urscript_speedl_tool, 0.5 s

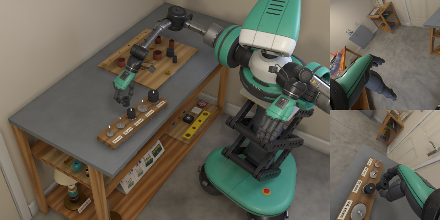R -165 1199 1402, 1 100 1, -72 2 -69, 25, tips 15 27 124, 23 67 125, 6 67 125, -10 43 56, -22 41 51. L 380 1029 1051, 0 100 0, 73 0 69, 96, tips 15 12 123, 21 -106 124, 4 -106 125, -13 -107 122, -28 -104 102. Base. Camera 1337, 0 67 74, 100 -1 0

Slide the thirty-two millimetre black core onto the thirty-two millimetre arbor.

speedl(in_tool([0.050, 0.104, 0.016, 0.00, 0.00, 0.00]), a=5) # right
rq_move(228) # right
set_thumb([0.001, 0.000, 0.002]) # right
set_index([0.000, 0.000, 0.000]) # right
set_middle([0.000, 0.000, 0.000]) # right
set_ring([0.000, 0.000, 0.000]) # right
set_little([0.000, 0.000, 0.000]) # right
speedl(in_tool([0.000, 0.000, 0.000, 0.00, 0.00, 0.00]), a=5) # left
rq_move(0) # left
set_thumb([0.000, 0.000, 0.000]) # left
set_index([0.000, 0.000, 0.000]) # left
set_middle([0.000, 0.000, 0.000]) # left
set_ring([0.000, 0.000, 0.000]) # left
set_little([0.000, 0.000, 0.000]) # left
set_base([0.000, 0.000, 0.000])
